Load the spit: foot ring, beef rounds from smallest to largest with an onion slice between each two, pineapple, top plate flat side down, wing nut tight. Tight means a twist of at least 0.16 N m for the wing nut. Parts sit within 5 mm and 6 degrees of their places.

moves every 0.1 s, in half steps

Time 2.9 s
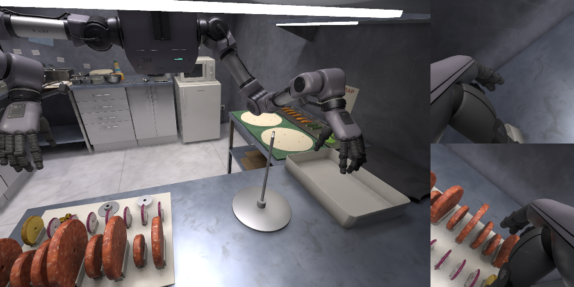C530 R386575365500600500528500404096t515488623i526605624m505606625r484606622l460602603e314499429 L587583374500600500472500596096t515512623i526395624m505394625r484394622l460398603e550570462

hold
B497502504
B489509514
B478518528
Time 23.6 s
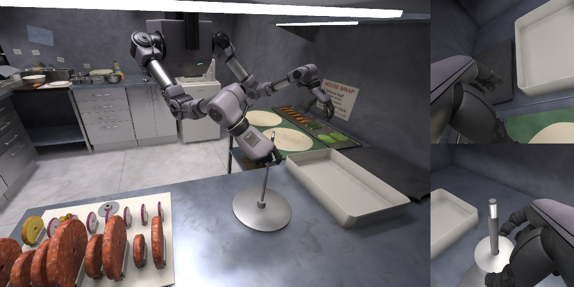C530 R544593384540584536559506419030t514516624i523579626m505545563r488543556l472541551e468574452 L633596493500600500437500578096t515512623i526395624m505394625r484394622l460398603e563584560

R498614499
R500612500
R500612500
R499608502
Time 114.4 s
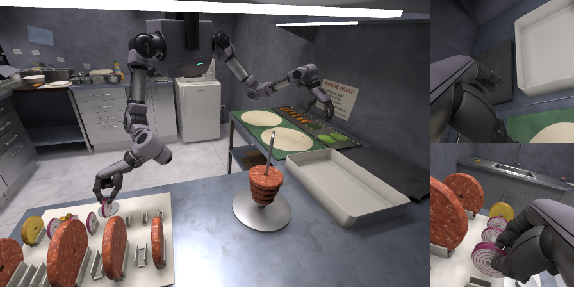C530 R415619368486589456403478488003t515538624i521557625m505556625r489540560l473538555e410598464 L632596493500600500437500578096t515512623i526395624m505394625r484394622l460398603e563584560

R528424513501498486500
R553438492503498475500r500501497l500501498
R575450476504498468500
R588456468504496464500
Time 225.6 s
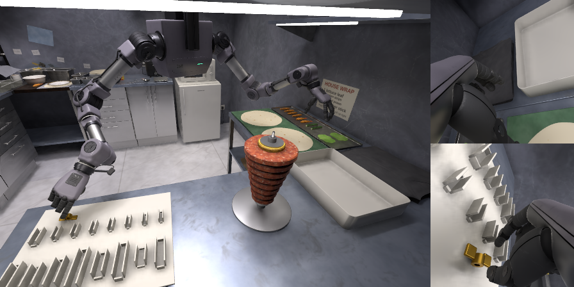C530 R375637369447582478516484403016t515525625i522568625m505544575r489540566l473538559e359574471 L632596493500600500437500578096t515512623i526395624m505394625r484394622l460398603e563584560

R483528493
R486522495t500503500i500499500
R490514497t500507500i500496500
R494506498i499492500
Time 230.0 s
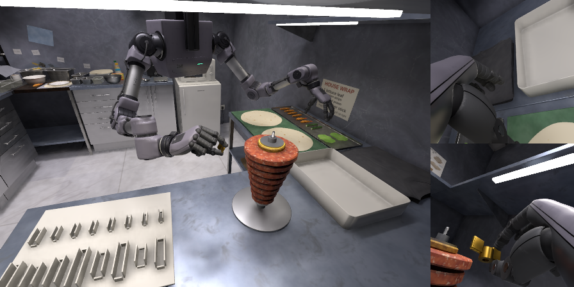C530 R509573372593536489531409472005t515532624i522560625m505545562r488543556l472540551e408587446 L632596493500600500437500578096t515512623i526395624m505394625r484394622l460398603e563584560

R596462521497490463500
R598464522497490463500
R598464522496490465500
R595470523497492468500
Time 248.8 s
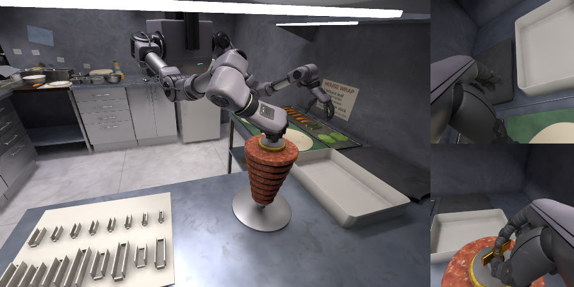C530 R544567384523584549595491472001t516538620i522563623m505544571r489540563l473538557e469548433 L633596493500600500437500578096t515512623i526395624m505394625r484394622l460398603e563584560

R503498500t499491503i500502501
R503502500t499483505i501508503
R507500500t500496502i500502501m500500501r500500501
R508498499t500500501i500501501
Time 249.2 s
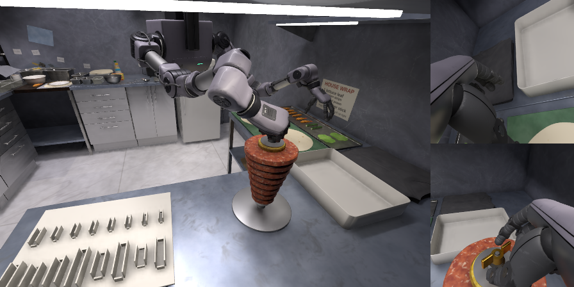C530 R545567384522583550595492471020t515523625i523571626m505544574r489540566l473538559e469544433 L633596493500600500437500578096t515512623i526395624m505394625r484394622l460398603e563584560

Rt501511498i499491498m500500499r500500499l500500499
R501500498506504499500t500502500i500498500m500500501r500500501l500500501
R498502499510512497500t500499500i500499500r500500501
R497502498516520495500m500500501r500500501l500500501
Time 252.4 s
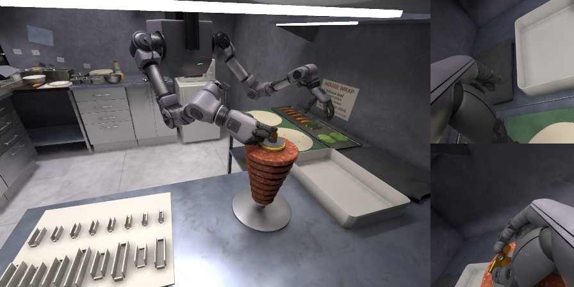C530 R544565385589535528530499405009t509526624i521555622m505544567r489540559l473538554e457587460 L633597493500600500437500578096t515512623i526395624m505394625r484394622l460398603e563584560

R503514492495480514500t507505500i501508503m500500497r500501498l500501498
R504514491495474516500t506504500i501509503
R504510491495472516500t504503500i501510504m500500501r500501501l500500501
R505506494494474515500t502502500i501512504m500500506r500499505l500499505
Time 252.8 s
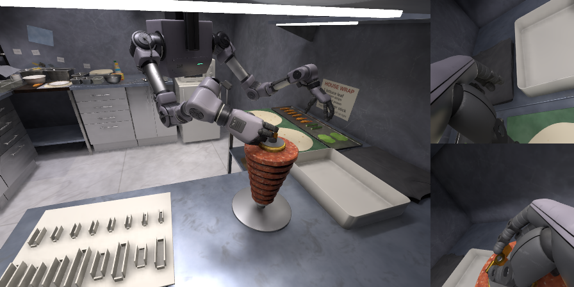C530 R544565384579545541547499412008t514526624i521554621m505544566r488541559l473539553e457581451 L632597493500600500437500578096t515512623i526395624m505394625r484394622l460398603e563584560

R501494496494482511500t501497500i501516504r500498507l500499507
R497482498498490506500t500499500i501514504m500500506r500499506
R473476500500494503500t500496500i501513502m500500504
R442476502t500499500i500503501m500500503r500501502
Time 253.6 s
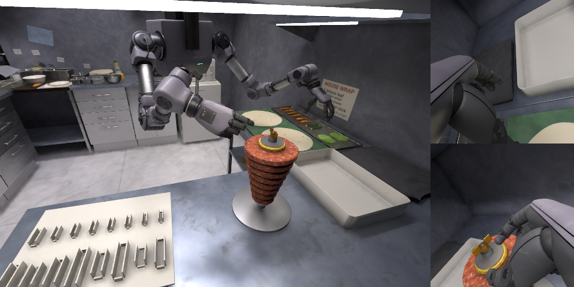C530 R520559385575548546553499415023t515520624i523573626m505544574r489540566l473538560e437583443 L633596493500600500437500578096t515512623i526395624m505394625r484394622l460398603e564584560

R418494504t500496500i500504500
R443498503t501494500i501506500
R472500501t501490500i501509500
Rt500491500i501508500
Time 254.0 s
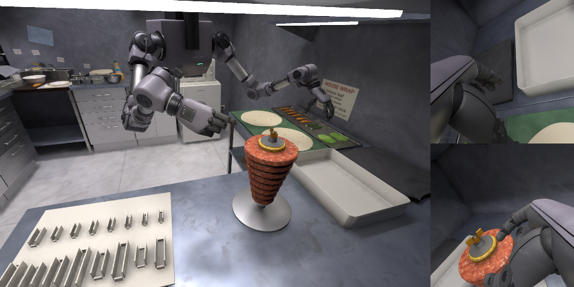C530 R510559386574548546553499415034t515513624i523580626m505544574r489540566l473538560e421583441 L632596493500600500437500578096t515512623i526395624m505394625r484394622l460398603e563584560

hold
hold
hold
hold
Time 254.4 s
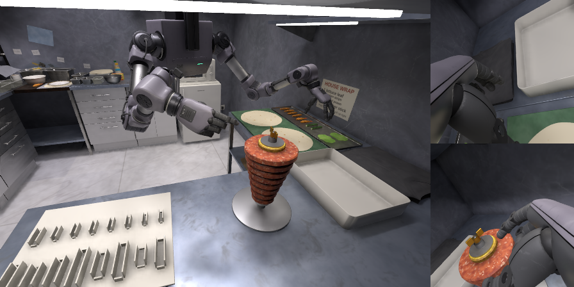C530 R510559386574548546553499415039t515509624i524583626m505544574r489540566l473538560e421583441 L632596493500600500437500578096t515512623i526395624m505394625r484394622l460398603e563584560

hold
hold
hold
hold
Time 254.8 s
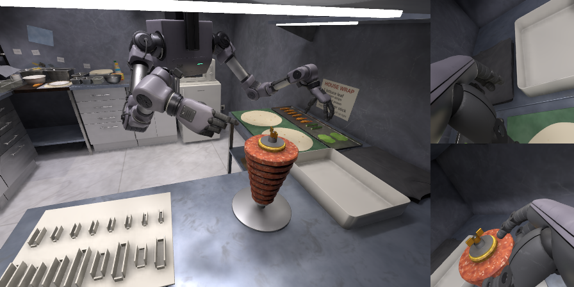C530 R510559386574548546553499415039t515509624i524583626m505544574r489540566l473538560e421583441 L633596493500600500437500578096t515512623i526395624m505394625r484394622l460398603e563584560

done
